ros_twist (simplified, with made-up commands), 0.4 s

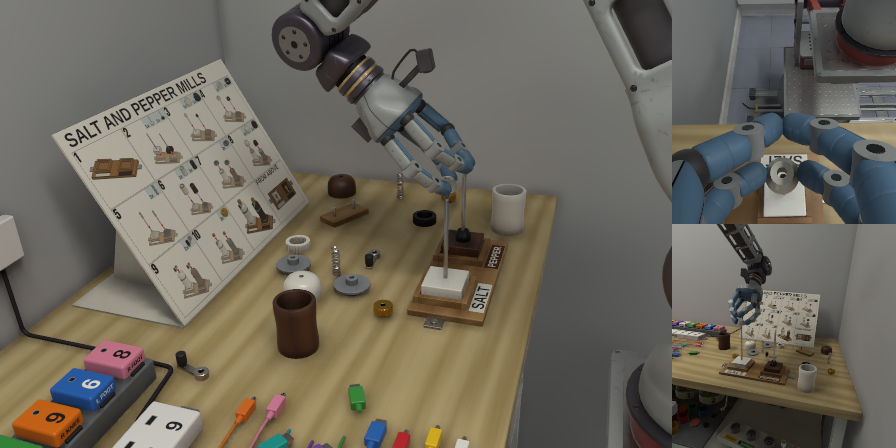R 603 -195 1043, -73 0 -68, -1 100 1, 0, tips 19 -7 146, 18 6 146, -18 16 147, -18 -20 147. Base. Camera 435 616 1376, 34 -83 -44, -93 -36 -6

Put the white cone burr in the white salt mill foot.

twist: {linear: {x: -0.001, y: 0.000, z: -0.017}, angular: {x: 0.00, y: 0.00, z: 0.00}}
gripper: {position: 0.000}
thumb: {thumb_x: 0.000, thumb_y: 0.000, thumb_z: 0.000}
index: {index_x: 0.000, index_y: 0.000, index_z: 0.000}
middle: {middle_x: 0.000, middle_y: 0.000, middle_z: 0.000}
ring: {ring_x: 0.000, ring_y: 0.000, ring_z: 0.000}
cmd_vel: {linear: {x: 0.000, y: 0.000}, angular: {z: 0.000}}
